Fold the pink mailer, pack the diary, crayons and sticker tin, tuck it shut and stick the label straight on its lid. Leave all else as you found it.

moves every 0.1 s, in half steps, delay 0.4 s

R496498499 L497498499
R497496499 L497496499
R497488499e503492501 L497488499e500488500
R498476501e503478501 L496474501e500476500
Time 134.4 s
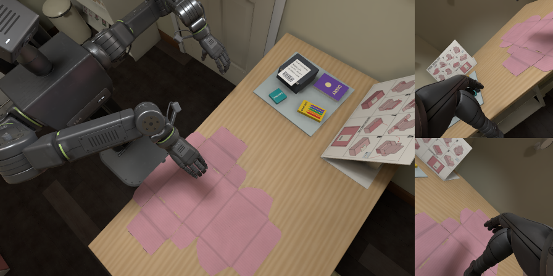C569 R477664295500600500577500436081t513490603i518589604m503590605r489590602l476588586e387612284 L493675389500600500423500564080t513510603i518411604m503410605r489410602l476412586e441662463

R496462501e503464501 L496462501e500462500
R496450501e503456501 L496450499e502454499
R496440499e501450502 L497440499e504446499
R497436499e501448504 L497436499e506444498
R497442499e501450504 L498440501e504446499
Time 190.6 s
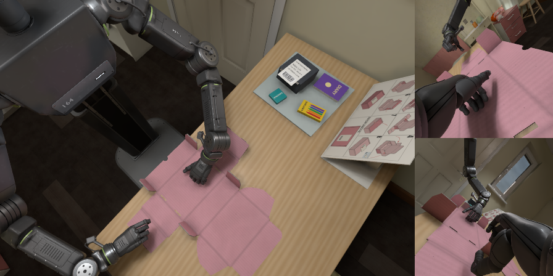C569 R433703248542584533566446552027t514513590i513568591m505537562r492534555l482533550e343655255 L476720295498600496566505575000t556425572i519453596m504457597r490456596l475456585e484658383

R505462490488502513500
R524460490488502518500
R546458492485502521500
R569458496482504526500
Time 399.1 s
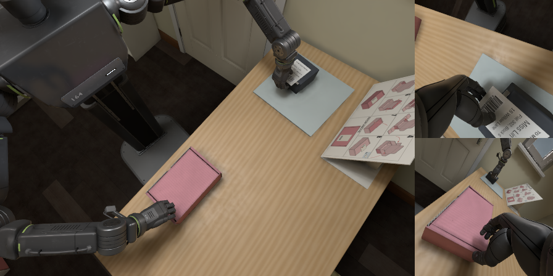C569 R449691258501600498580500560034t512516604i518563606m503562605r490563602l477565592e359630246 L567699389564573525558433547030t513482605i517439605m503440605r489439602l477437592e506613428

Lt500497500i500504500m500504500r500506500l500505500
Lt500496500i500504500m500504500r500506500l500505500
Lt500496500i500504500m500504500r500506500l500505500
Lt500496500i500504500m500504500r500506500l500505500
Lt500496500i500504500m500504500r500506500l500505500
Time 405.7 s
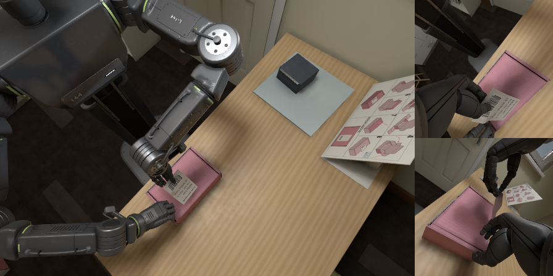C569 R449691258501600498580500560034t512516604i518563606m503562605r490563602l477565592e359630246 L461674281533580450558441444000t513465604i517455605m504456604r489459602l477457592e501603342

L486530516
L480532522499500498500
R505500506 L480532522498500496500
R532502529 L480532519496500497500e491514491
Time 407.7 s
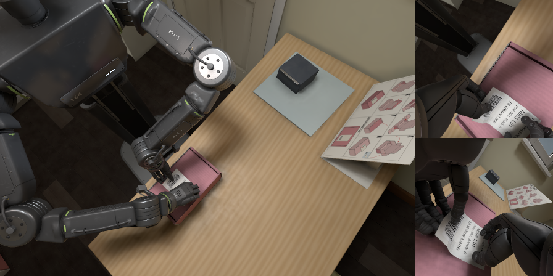C569 R467699274502600499580499560033t512516604i518562605m503562605r490563602l477565592e377638251 L454697286536573442548432444000t514465604i518456605m504456604r489459602l477458592e497615338

Lt500503500i500497500m500497500r500496500l500496500
Ri500502501 Lt500507500i500492500m500494500r500493500l500490500
Li500491500m500494500r500493500l500492500
Rt502499500 Lt499505500i500491500r500492500
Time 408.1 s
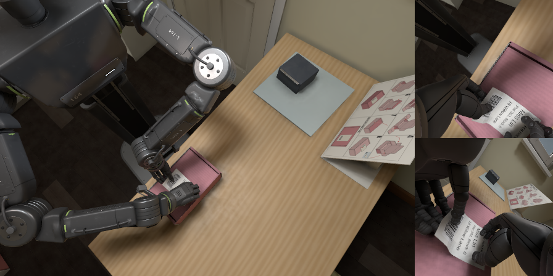C569 R467699274502600498580499560034t512516604i518562605m503563605r490563602l477565592e378638251 L454696286536573442548432444000t514466604i518455605m504454604r489458602l477457592e497615338

Ri499500500 Li500493500l500496500
Ri499500500 Li500494501m500499501l500497500
Li500500501
L493496508498500501500t500501500i500503500
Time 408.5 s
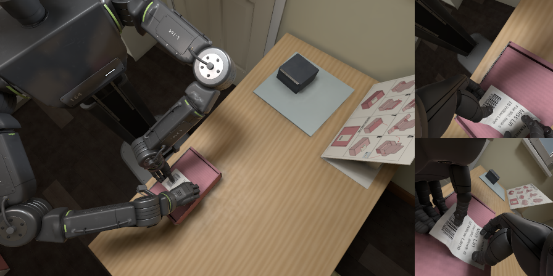C569 R467699274502600498580500560034t512516605i518563606m504563605r490563602l477565592e378638251 L454697286536573442548432444010t513472604i518449605m504449605r489451602l477449592e497615338

L480496519494500505500i500504500
L472492539489500510500
Ri501500500 L473488558483500515500
L484484575479500520500
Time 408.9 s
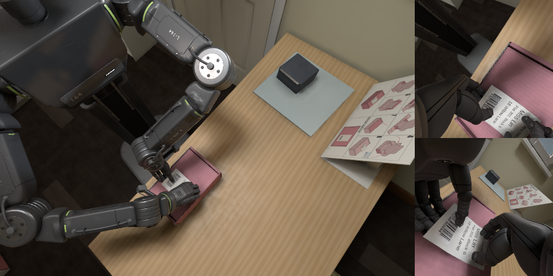C569 R467699274502600498580499560034t512516605i517563605m503563605r490563602l477565592e378638251 L454696287536573442548432444017t513474604i518442605m504446605r489446602l477445592e497615338

L498480586474502524500
R495504503 L511476593473500527500
R493492504 L516474595473500527500
R484488513i499500500m499501501 L513480579478500522500
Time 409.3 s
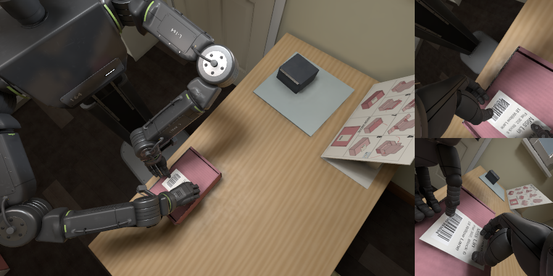C569 R467699274502600498580499560034t512516605i517563605m503563605r490563602l477565592e378638251 L450695292533571438551431448016t513475604i518446605m504446606r489446602l477444592e500616342

R469488527i499500500m499500500e478490491 L506488546
R464500531t499501500m500499500 L501494520
R474516520
R488520508
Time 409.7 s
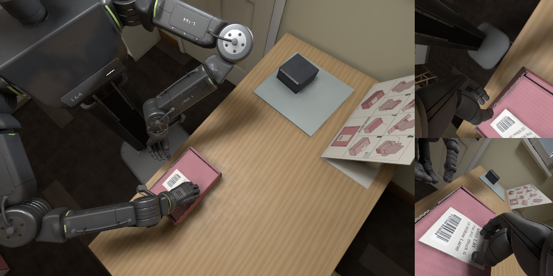C569 R467699274502600498580499560035t513516605i518563605m503563605r490563602l477565592e377638251 L451691307522565427562433459016t513475604i518446605m504446606r489446602l477444592e511618363

R496514502
R496504502
R494492505t499500500
R484488513i501500500
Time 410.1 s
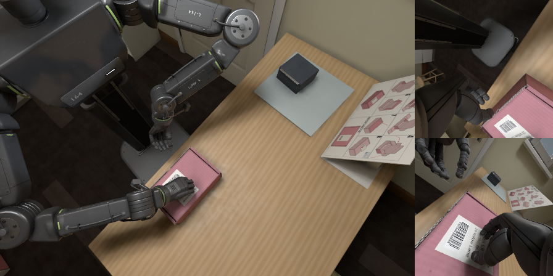C569 R463698278502600498580500560035t514516605i517563605m503563606r490563602l477565592e373637250 L451689313518561423565434463016t513475604i518446605m504446606r489446602l477444592e514618373

R469488527
R466500531
R476514523m500500499
R489520510 L498500501
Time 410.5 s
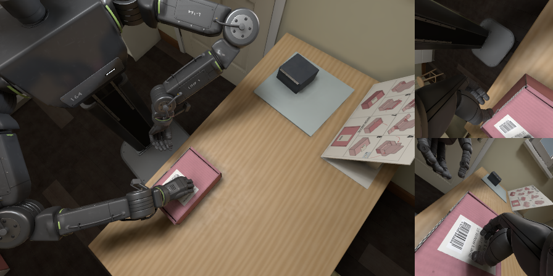C569 R462699278502600498580500560034t513516605i517563605m503562605r490563602l477565592e373638250 L451689313518561423565434463016t513475604i518446605m504446606r489446602l477444592e514618373

hold
R496504502
R496492504i499501500
R487488513t501501500
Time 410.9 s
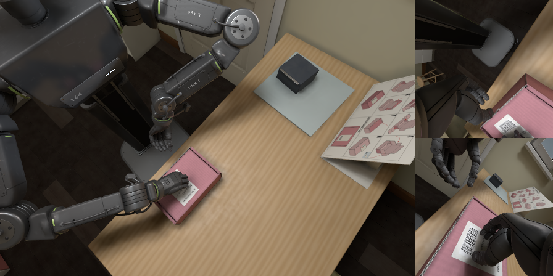C569 R457699283502600498580500560034t512516605i518563605m503563606r490563602l477565592e369638249 L451689313519561423565434463016t513475604i518446605m504446606r489446602l477444592e514618373

R470488529t501500500
R465500533
R473514522
R489520510i501500500
